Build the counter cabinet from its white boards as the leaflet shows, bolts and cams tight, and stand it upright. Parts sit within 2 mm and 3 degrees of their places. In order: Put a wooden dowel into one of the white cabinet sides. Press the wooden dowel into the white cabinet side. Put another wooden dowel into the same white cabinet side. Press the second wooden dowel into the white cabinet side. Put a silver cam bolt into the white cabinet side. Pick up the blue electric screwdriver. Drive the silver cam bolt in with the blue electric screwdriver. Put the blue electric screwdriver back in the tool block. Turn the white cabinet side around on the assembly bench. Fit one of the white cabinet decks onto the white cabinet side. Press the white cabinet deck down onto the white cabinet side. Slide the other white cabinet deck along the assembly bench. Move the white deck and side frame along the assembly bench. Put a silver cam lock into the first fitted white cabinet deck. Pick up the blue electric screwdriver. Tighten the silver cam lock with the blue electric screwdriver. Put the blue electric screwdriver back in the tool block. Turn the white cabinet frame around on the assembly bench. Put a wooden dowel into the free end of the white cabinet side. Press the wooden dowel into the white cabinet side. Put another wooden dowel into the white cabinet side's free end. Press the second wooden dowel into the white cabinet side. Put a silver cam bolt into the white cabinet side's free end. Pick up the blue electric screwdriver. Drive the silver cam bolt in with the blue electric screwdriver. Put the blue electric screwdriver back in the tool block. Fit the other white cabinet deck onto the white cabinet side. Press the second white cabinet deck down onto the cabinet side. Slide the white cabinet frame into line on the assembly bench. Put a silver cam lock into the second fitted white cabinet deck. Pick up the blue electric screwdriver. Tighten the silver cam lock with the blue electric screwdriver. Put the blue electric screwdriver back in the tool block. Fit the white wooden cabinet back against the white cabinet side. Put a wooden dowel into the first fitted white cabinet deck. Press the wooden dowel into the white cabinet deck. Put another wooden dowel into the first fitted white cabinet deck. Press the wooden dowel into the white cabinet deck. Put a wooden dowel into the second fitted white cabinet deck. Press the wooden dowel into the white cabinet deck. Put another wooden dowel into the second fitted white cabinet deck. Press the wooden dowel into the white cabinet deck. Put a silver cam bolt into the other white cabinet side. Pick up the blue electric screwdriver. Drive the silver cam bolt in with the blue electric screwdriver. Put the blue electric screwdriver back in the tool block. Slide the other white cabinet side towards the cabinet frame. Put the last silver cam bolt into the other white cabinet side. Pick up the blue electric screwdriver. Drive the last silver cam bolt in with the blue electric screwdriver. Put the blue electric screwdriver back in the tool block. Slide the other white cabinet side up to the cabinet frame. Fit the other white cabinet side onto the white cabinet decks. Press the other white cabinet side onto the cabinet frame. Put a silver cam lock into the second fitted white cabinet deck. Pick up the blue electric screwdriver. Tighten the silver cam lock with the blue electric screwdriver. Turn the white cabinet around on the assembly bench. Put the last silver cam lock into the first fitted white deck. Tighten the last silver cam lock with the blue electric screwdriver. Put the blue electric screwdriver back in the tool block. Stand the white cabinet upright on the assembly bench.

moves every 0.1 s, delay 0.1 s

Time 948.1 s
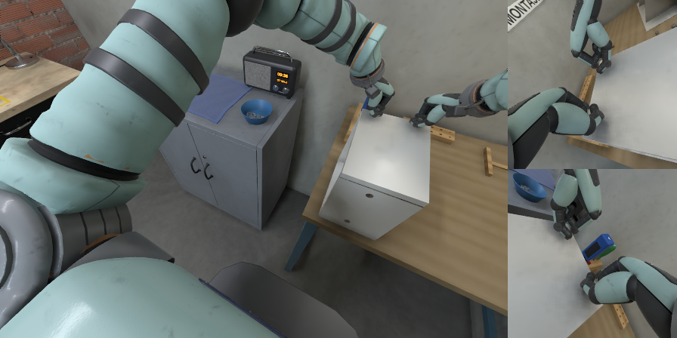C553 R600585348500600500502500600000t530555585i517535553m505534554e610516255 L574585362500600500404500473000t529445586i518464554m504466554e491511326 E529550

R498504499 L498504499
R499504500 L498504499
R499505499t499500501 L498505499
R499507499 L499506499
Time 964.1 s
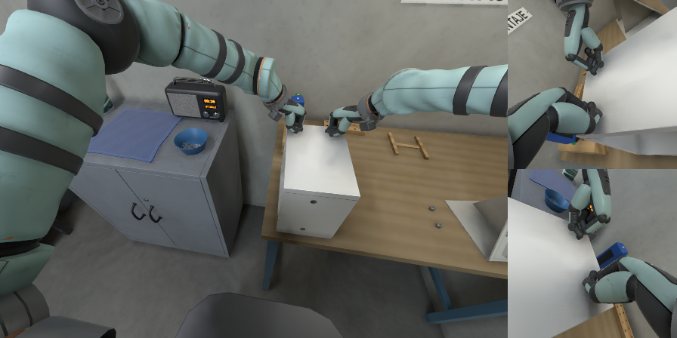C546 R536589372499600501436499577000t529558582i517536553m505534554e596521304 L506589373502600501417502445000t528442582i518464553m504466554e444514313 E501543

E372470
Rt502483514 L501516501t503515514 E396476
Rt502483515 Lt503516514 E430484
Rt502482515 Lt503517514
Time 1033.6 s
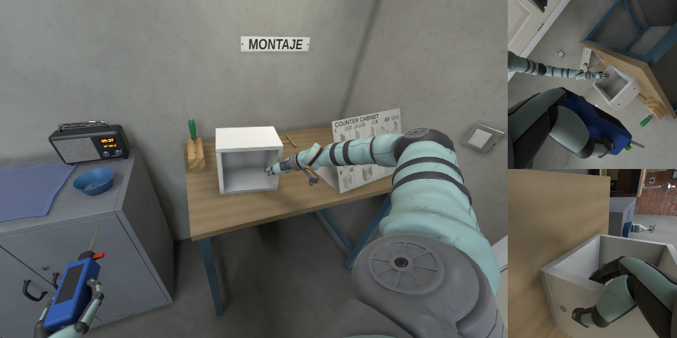C538 R527622413493570571402509481040t513513604i518565606m504565605e585547337 L424599293471500596404500471037t516488604i517439606m504439605e374555200 E462535

R501496497
R501490491
R502484484
R503479479
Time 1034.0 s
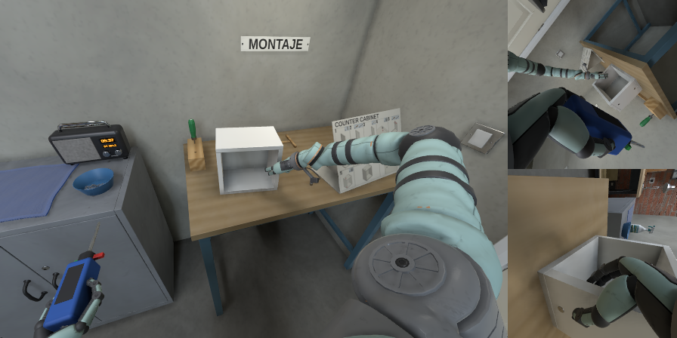C538 R528619410493570571402509481040t513513604i518565606m504565605e588544334 L424599293471500596404500471037t516488604i517439606m504439605e374555200 E462535

R503476477
R502475477
R502475479
R501472486
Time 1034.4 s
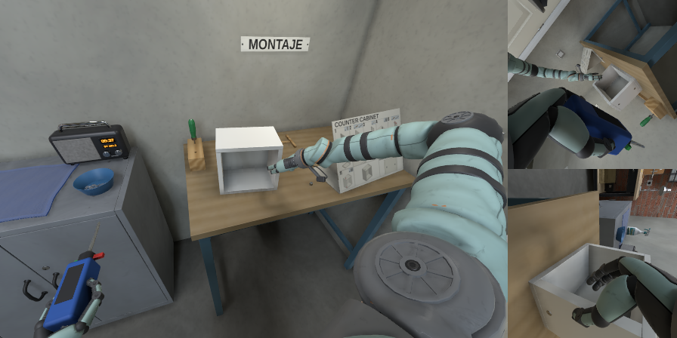C538 R529609401493570571402510481040t513513604i518565606m504565605e593534328 L424599293471500596404500471037t516488604i517439606m504439605e374555200 E462535

R500469493
R500467496
R501464498
R501456499
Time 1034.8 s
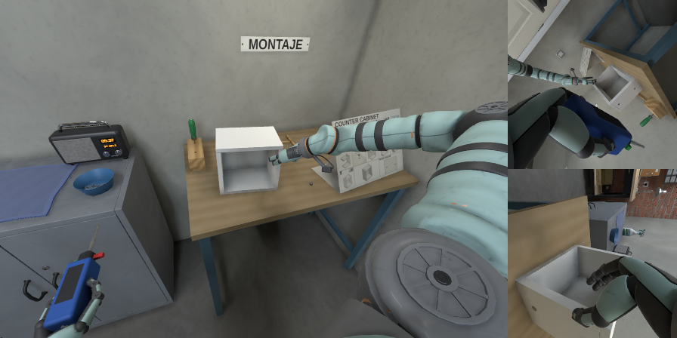C538 R529595399493570571402509481040t513513604i518565606m504565605e597530323 L424599293471500596404500471037t516488604i517439606m504439605e374555200 E462535

R500448500
R499443501
R499444502
R500456502
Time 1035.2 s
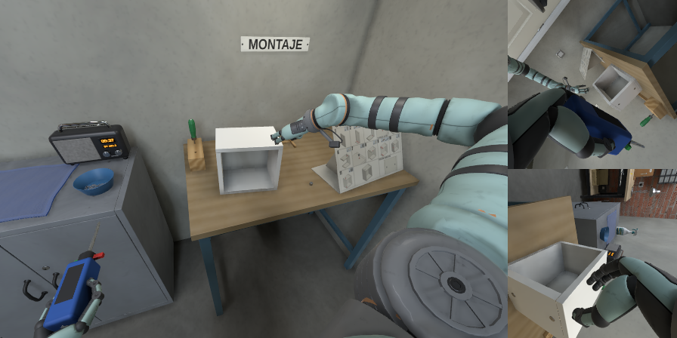C538 R529572400493570571402510481040t513513604i518565606m504565605e599528319 L424599293471500596404500471037t516488604i517439606m504439605e374555200 E462535

R500471502
R500485501 Lt498482497
hold
hold
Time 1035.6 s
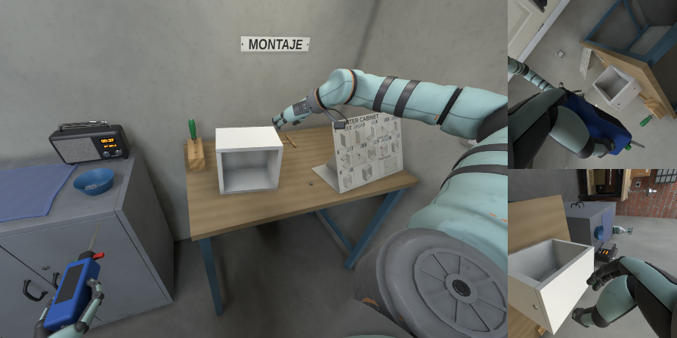C538 R529564401493570571402509481040t513513604i518565606m504565605e599527319 L424599293471500596404500471037t516488604i517439606m504439605e374555200 E462535

hold
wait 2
R499498498
hold
hold
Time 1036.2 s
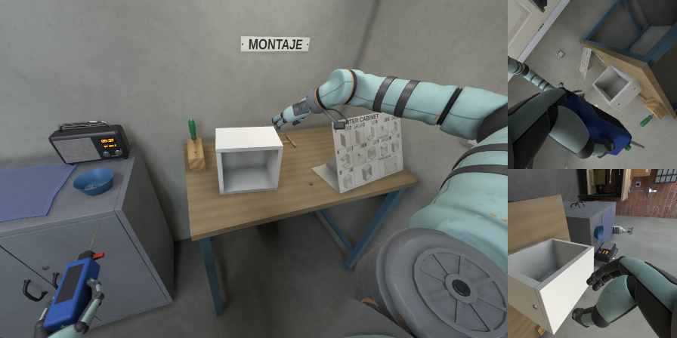C538 R528564401493570571402510481040t513513604i518565606m504565605e599527319 L424599293471500596404500471037t516488604i517439606m504439605e374555200 E462535

hold
B504499500
B514495501
B528490501
B541485501
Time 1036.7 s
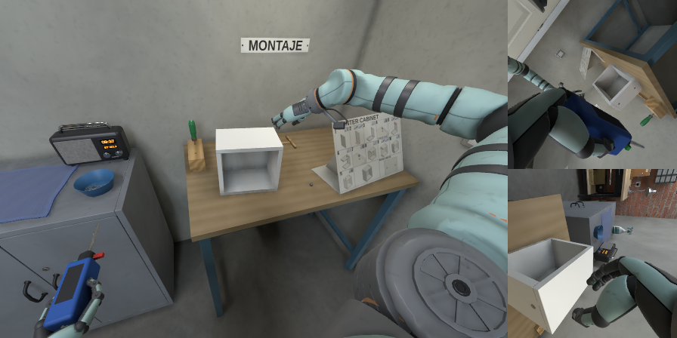C537 R528563402493569572402509481040t513513604i518565606m504565605e597527324 L423599294471499596404500471037t516488604i517439606m504439605e372555205 E462535

B549482501
B552481502
B551482502
B544484501
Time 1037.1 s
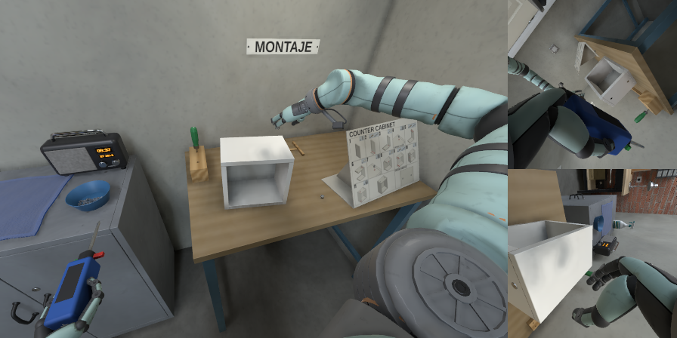C538 R528565401493570571402510481040t513513604i518565606m504565605e598527321 L424600293471500596404500471037t516488604i517439606m504439605e373555202 E462535

B532488501
B519493501
hold
hold
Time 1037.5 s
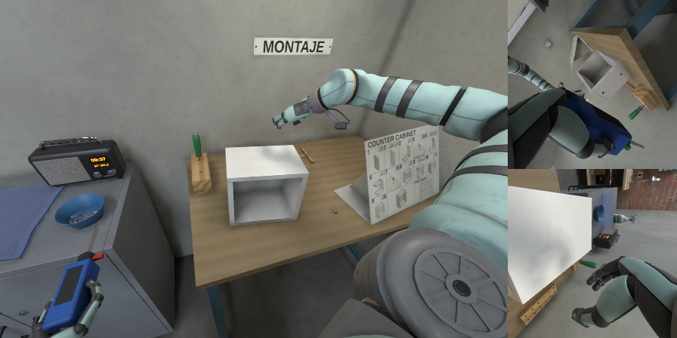C538 R529565399493570571402510481040t513513604i518565606m504565605e601527315 L424599291471500596404500471037t516488604i517439606m504439605e374554197 E462535

hold
hold
hold
hold
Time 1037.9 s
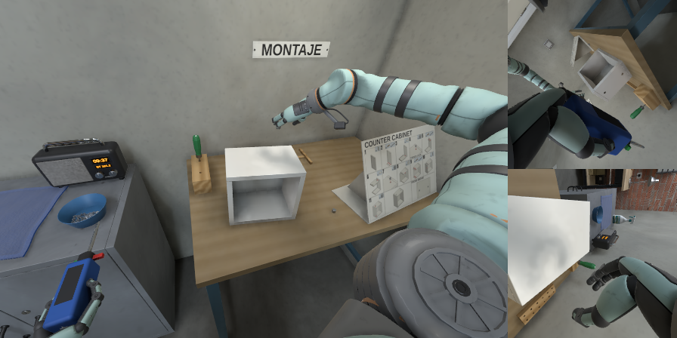C538 R528564401493570571402509481040t513513604i518565606m504565605e598527321 L423599293471499596404500471037t516488604i517439606m504439605e373555201 E462535

hold
hold
hold
hold
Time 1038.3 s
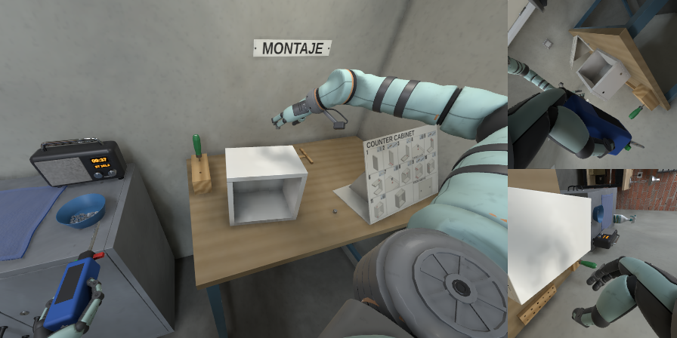C538 R529564401493570571402509481040t513513604i518565606m504565605e599527319 L424599293471500596404500471037t516488604i517439606m504439605e374555200 E462535

Ri500501500
Rt500495501i500507501m500503501
Rt500487501i501513501m500511501
Rt500480500i502519500m501519501
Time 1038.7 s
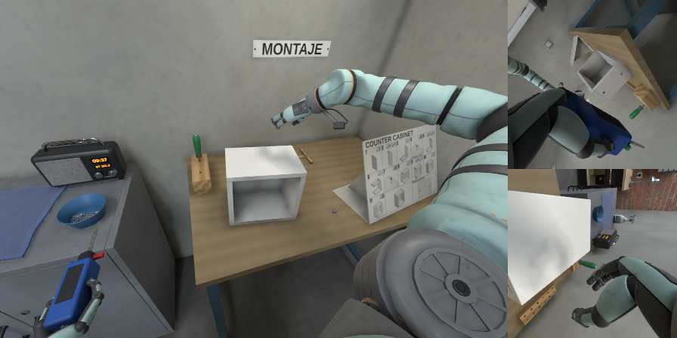C538 R528564401493570571402510481045t513511605i518569606m504567606e599527319 L424599293471500596404500471037t516488604i517439606m504439605e374555200 E462535

Rt500481498i502517498m502521499
Ri501511498
hold
Ri500502499
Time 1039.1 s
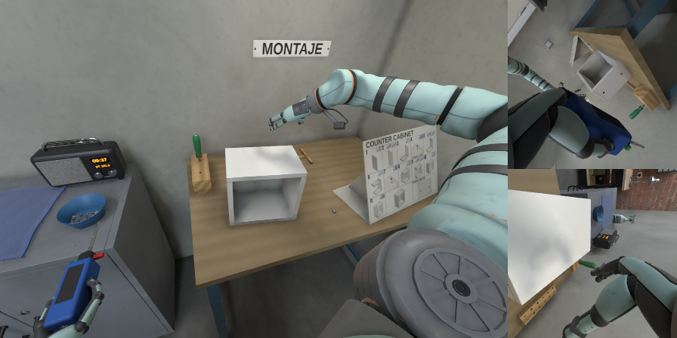C538 R528564401493570571402509481081t513491603i520588605m505588605e599527319 L424599293471500596404500471037t516488604i517439606m504439605e374555200 E462535

Rt500499500m500501500
hold
R500496498499499499500t500511501i500492501m500494500
R501491498497497496500t500517501i500486501m500488500
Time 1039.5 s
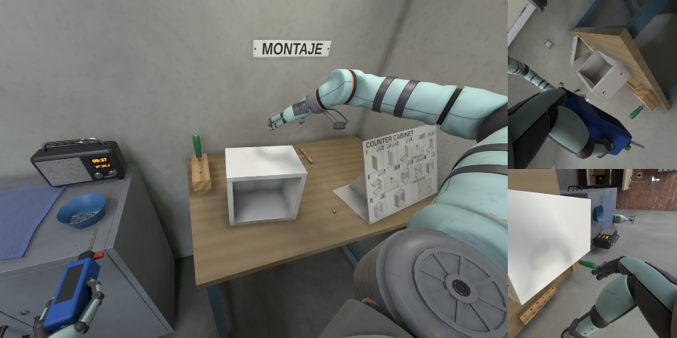C538 R528564401493570571402510480081t512489603i520589604m506590605e599527319 L424599293471500596404500471037t516488604i517439606m504439605e374555200 E462535

R503487498495494493500t500513501i500485501m500488500
R504486497492491491500t500512500i500488500m500488500
R507488496490489491500t500512500i500488500m500488500
R510490495490488490500t500512500i500488500m500488500
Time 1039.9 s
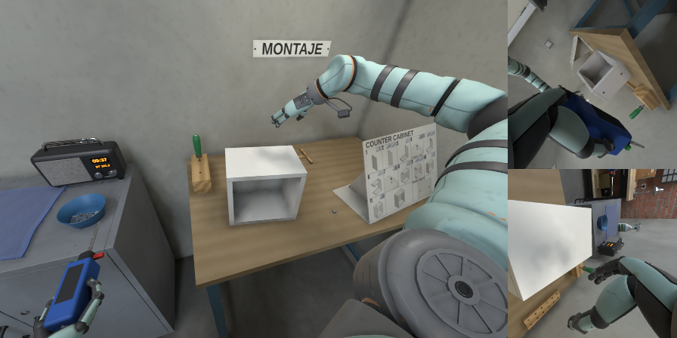C538 R530560400494578563407518469055t513506605i520572605m506575605e595526323 L424599293471500596404500471037t516488604i517439606m504439605e374555200 E462535

R513494493489486490500t500511500i500488500m500488500
R516497492488485490500t500505500i500495500m500489500
R518501491488485491500i500496500m500495500
R520505490489484491500t500503500m500496500
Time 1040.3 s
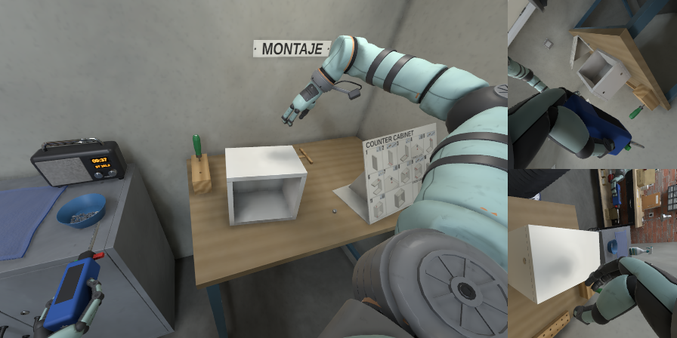C538 R536559397493588547419523446031t513517605i520560605m506561605e589525328 L424599293471500596404500471037t516488604i517439606m504439605e374555200 E462535

R521509490489483492500t500503499i500497499
R521511491489483493500t501513497i499493498m500494498
R521513491490483494500t500503500i500498500m500499500
R521515491491483495500t501510498i500495500m500495499
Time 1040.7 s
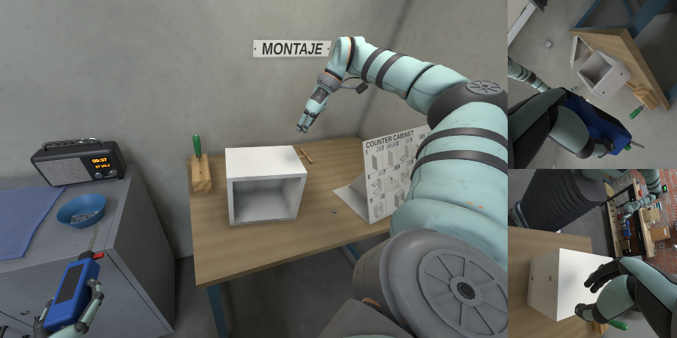C538 R545564393493595531438520424020t513524603i519555604m506557604e584525332 L424599293471500596404500471037t516488604i517439606m504439605e374555200 E462535

R522517491492483495500t500495501i501504501m500502501
R522519490492483495500
R523522490493482495500
R524525490493481496500i500502500
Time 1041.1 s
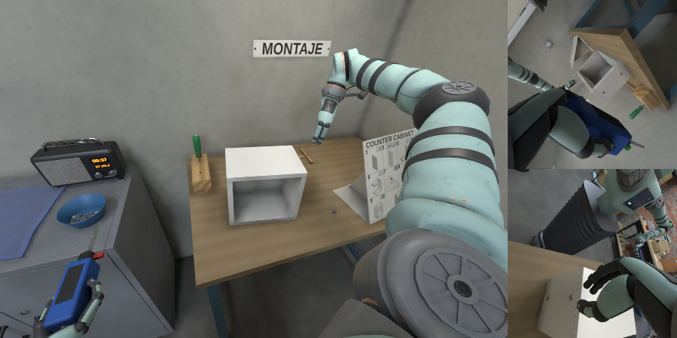C538 R554572389493598516461512409023t513522604i520558605m506558605e581527335 L424599293471500596404500471037t516488604i517439606m504439605e374555200 E462535

R526530490493480496500
R528536489493477496500
R529542488494475497500
R529546489495475497500
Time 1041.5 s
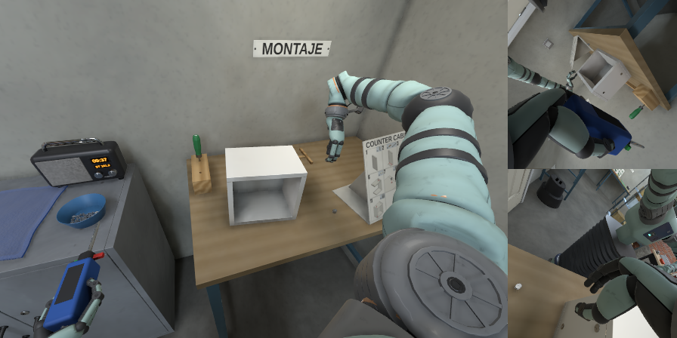C538 R566588385495600504493503400026t513521604i520559605m506558605e580531337 L424599293471500596404500471037t516488604i517439606m504439605e374555200 E462535

R527548490497476497500
R524550491498478497500e496514506
R521552492499481498500
R516553493500483498500
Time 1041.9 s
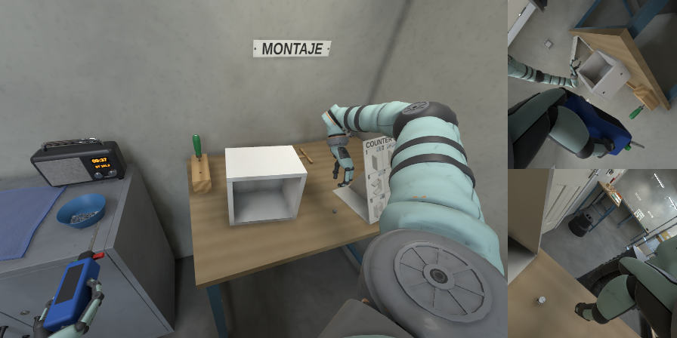C538 R578611381499600497528497404026t513520604i520559605m506558605e578538339 L424599293471500596404500471037t516488604i517439606m504439605e374555200 E462535

R511548495500487498500
R506538497500491499500
R503524498501495500500
R501509498501498500500
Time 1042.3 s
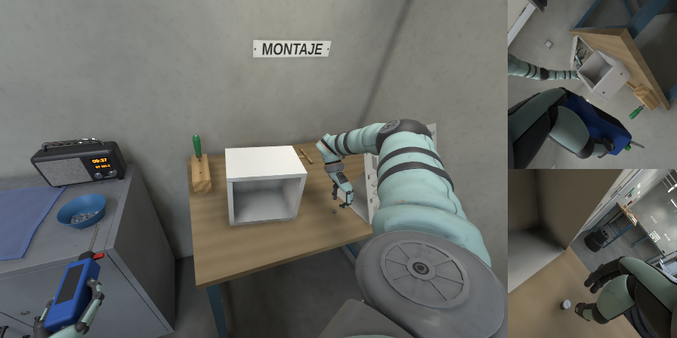C538 R582631379501600496544496410026t513520604i520559605m506558605e576547342 L424600293471500596404500471037t516488604i517439606m504439605e374555200 E462535

hold
hold
hold
hold
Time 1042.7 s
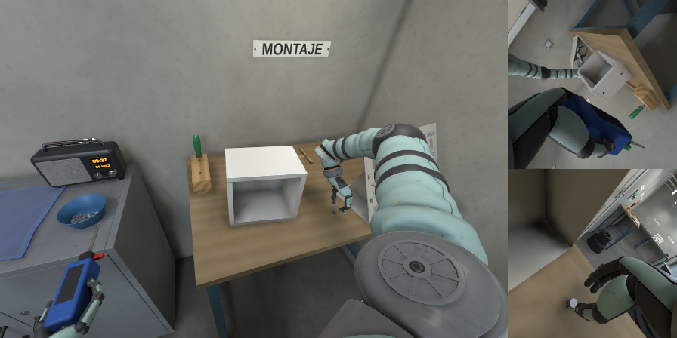C538 R582632379501600496545496411026t513520604i520559605m506558605e576547342 L424600293471500596404500471037t516488604i517439606m504439605e374555200 E462535

hold
R500498500
hold
hold
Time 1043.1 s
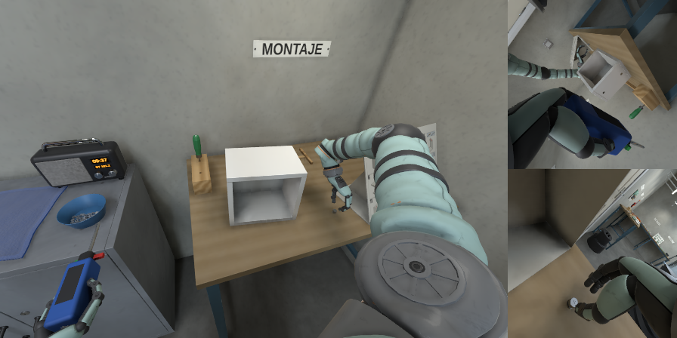C538 R582632380501600496545496411026t513520604i520559605m506558605e576548342 L424600293471500596404500471037t516488604i517439606m504439605e374555200 E462535

hold
R499506499
R498513499
R499514499
R500511499
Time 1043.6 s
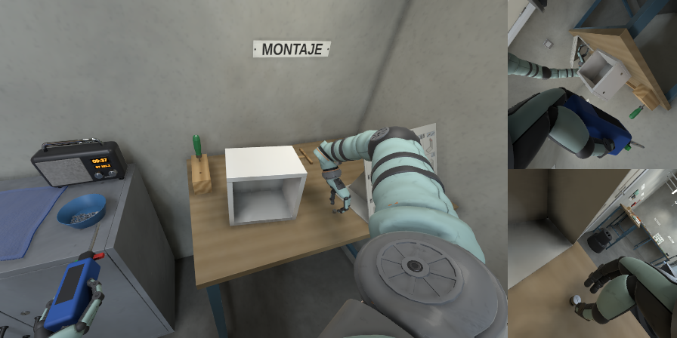C538 R582636380501600496545496411026t513520604i520559605m506558605e574551343 L424600293471500596404500471037t516488604i517439606m504439605e374555200 E462535

R501507499
R500504499
hold
hold
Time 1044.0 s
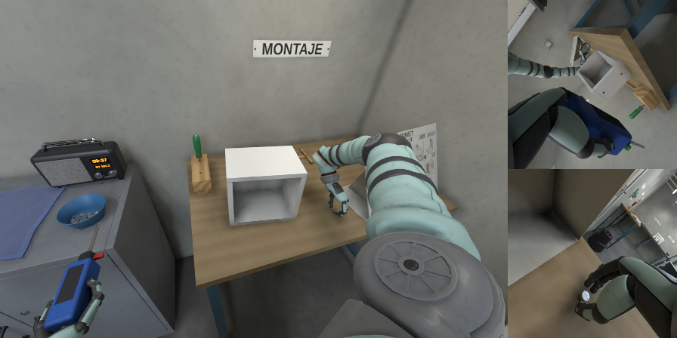C538 R582640380501600496545496411026t513520604i520559605m506558605e573554343 L424600293471500596404500471037t516488604i517439606m504439605e374555200 E462535

hold
R500498498t500504500i500496500m500495500
hold
Rt500504500i500496500m500495500 Lt500482498
Rt500504500i500495500m500495500
